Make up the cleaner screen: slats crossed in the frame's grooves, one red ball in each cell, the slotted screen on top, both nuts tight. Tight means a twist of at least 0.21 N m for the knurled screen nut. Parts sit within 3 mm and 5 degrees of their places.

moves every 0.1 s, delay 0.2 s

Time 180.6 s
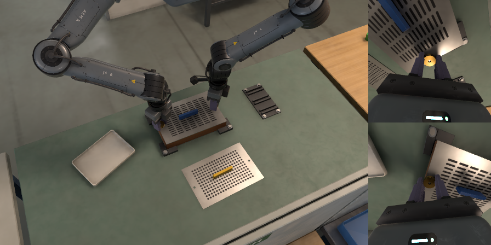C557 R473758416501600500576499565029e405660409 L527759439500600500552500585029e585643439

R500500500500545500510 L500500500500549500510
R500500500500528500508 L500500500500531500508
R500500500500510500500
hold
hold
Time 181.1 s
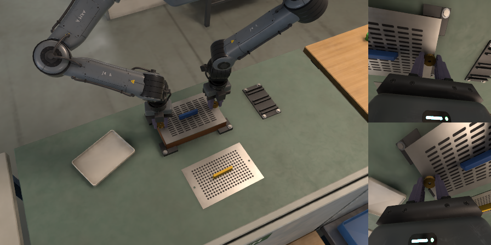C557 R473758416501600500600499508034e404662410 L527759439500600500594500534039e580636438

hold
hold
hold
R500500500500478500500 L500500500500478500500
R500500500500455500500 L500500500500456500500
R500500500500448500500e502495496 L501500500500448500500
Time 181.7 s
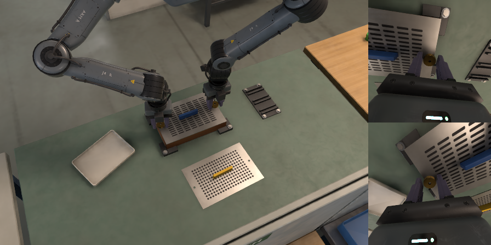C557 R473758416501600500598499522037e404662410 L527759439500600500589500546037e581638438

R500500500500448500500 L500500500500448500500
R500500500500448500500 L500500499500448499500
R500500500500448500500 L500500500500448499500
R500500500500448499500e502495497 L500500500500448500500
R500500500500447499500 L500500500500448500500
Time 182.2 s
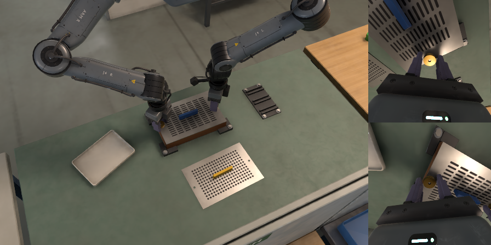C557 R473758416501600501534499594037e405660409 L527759439500600500509500600037e588648441

R500500500500447500500 L500500500500447500500
R500500501500448500500 L499500500500447500500
R500500500500448500500 L500500500500448500500
R499500500499447500500e503495496 L500501500500448500500
R500500500499448499500 L500501500500448499500
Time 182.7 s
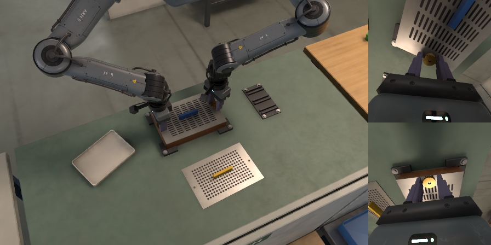C557 R473758416500600501439499579037e406658407 L527758438499600500420499560037e593658445

R501500500500448499500 L500500500500448499500e499504501
R499500500500448500500 L500500500500448500500e500498499
R500499499500448500500 L501500500500448500500e499496498
R500500500500447500500 L500500500500448500500
R500500500500447500500 L499499500500448500500e499500500
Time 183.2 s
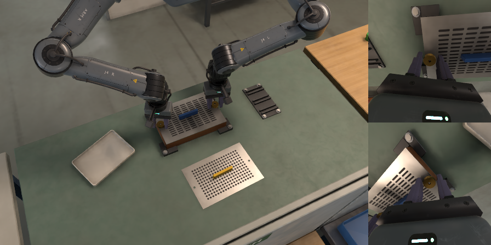C557 R473758416500600501400500491037e407656405 L527759439500600500406500465037e594661447

R500500501500448500500 L500500500500447500500e500500500
R501500499500448499500 L500500499500448500500e498497498
R500500500500448499500 L500500500500448500500
R499500500500448500500e503494497 L500500500500448500500e499499499
R500500500500448500500 L500501501501447500500e499499499
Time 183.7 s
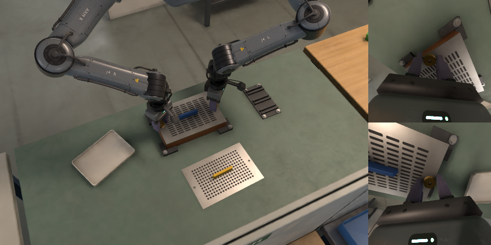C557 R473758416500600501455500411037e409654404 L527758438500600499479499402037e594662447

R501500499499448499500 L500500500501448500500e499498499
R500500500500448499500 L500500500500448500500e500502501
R499500501500451500500 L500499500500451500500e499498499
R500500500500470500500 L501500500500470500500
R500500500500490500500 L500500500500490500500e499496498
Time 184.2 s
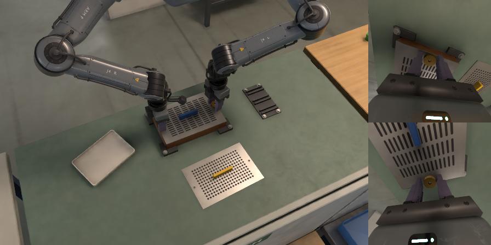C557 R473759416500600500549500413037e410651402 L527759439500600500570500429037e594661447

R500500500
R500500500500500500483 L500500500500500500483
L500500500
hold
L500500500
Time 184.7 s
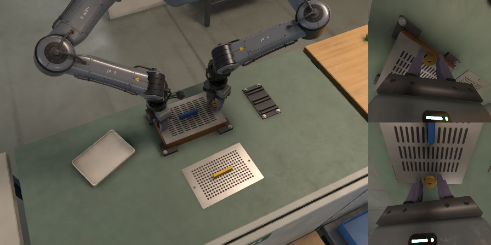C557 R473759416500600500557500418037e410651402 L527759439500600500576500436037e594660446

hold
R500500500
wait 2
R500500500500521500500 L500500500500523500500
R500500500500542500500 L500500500500546500500
R500500500500548500500 L500500500500552500500
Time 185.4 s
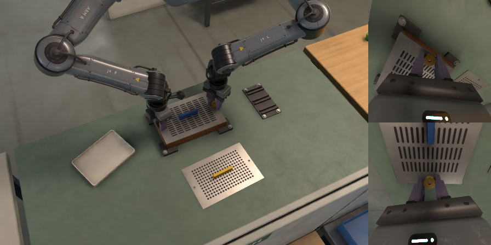C557 R473759416500600500546500411029e410652403 L527759439500600500566500425029e593659446

R500500500500548500500 L500500500500552500500e492480491
R500500500500548501500 L500500500500553500500
R500500500501548501500e500502500 L500500500500553500500
R500500500500548500500 L500500500500553500500
R500500500500548500500 L500500500500553500500
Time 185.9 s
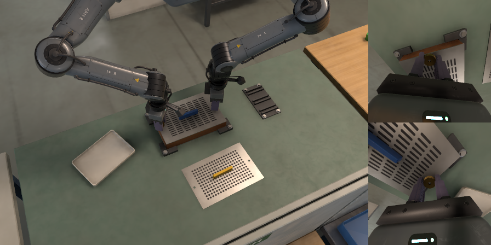C557 R473759416499600500457500410029e409654404 L527759439500600500472500404029e589649441

R500500500500549500500 L500500500499553500500e487480493
R500500500500549500500 L500500500499553500500e492489496
R500500500500548500500e499501501 L500500500500552500500e498497499
R500500500500548500500 L500500500500553500500e500500500
R500500500500548500500 L500500500500553500500e502502501
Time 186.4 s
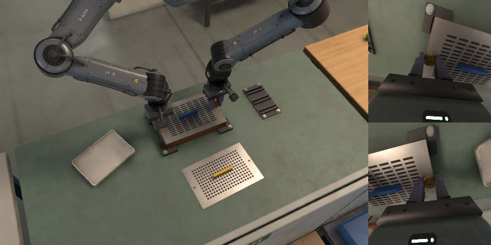C557 R473759416500600501402500481029e408656405 L527759439500600500404500473029e585643439

R500500500500548500500 L500500500500553500500e502503501
R500500500501548500500 L500500500500553500500e501500500
R500500500501548500500 L500500500500553500500e501500500
R500500500500549501500 L500500500500553500500e498498499
R500500500500549501500 L500500500500552500500e501500500
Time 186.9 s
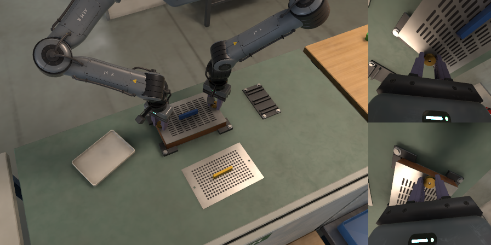C557 R473759416501600501426500567029e406657407 L527759439500600500427500568029e585643439

R500500500501548500500 L500500500500553500500e501499500
R500500500501548500500 L500500500500553500500e500499500
R500500500500549501500 L500500500500553500500e500500500
R500500500500549501500 L500500500500554500500e498497499
R500500500500549500500 L500500500500554500500e501500500
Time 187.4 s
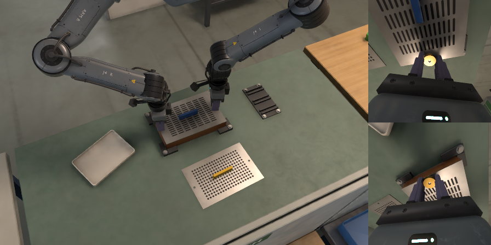C557 R473759416501600501508499600029e406659408 L527759439500600500518500598029e585643439

R500500500500546500500 L500500500500550500500
R500500500501529500500 L500500501500531500500
L500500500500511500500
hold
hold
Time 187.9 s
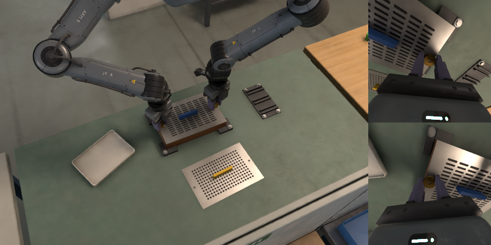C557 R473759416501600501565499576029e405660409 L527759439500600500576500565029e583641439

R500500500500501500510 L500500500500500500510
R500500500500501500508 L500500500500500500508
hold
hold
hold
hold
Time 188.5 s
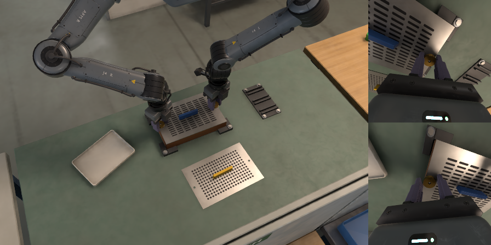C557 R473759416501600501565499576038e405660409 L527759439500600500576500565036e583641439

R500499500 L500498500
R500493500500496500500 L500490500500496500500
R500485500500492500500 L500481499500490501513
R500477500500488500500 L499475496498487503500
R500472499500485500513 L497473494495486505500
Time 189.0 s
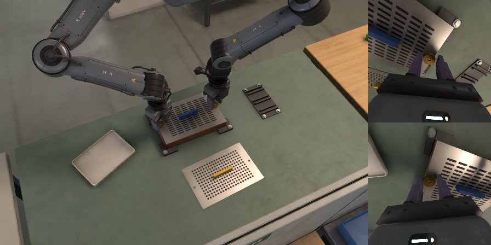C557 R473755416501600501561499580037e404659409 L527754439499600500571501570036e585639439

R500472500500484500500 L495476491491487507500
R500473500500484500500e499483495 L494481488489489509500
R500474500500484500500e501479493 L493485487487491510500
R500476499500485500500e501481494 L493486486486492510500
R500481500500488500500e501484495 L494487486486492510500
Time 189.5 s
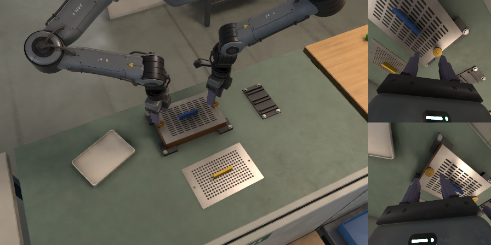C557 R473740416501600501534499594050e403650407 L524742433486597481552523582049e596634442

R500486501500492500500e501489497 L494486486486492509500
R500493500500496500500e501495499 L494486486485492508500
Re502497499 L494486487485493508500
L496489490488494506500
L498492492491495504500e506509504
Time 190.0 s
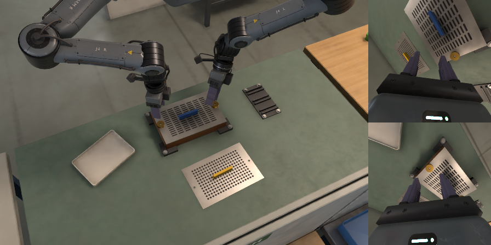C557 R473734416501600501521499598050e403645405 L520734425475585453533553578049e603636445

L498495495
L499498499499500501500
L500500500
hold
hold
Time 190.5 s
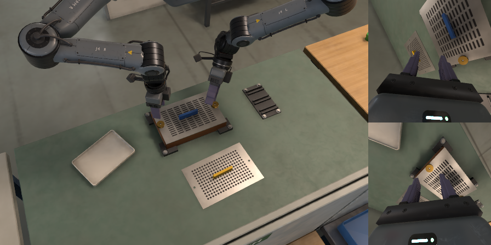C557 R473734416501600501521499598050e403645405 L520732423474580446528560575049e605638446

hold
hold
hold
hold
hold
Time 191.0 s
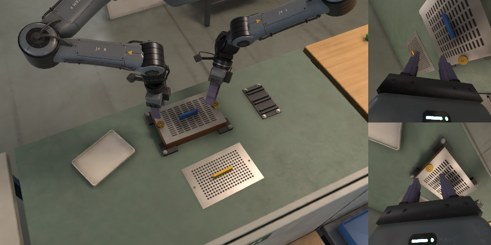C557 R473734416501600501521499598050e403645405 L520732423474580446528560575049e605638446

hold
hold
hold
hold
hold
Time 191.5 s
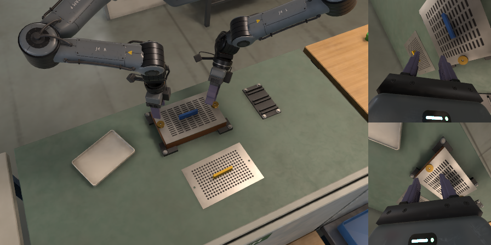C557 R473734416501600501521499598050e403645405 L520732423474580446528560575049e605638446

done
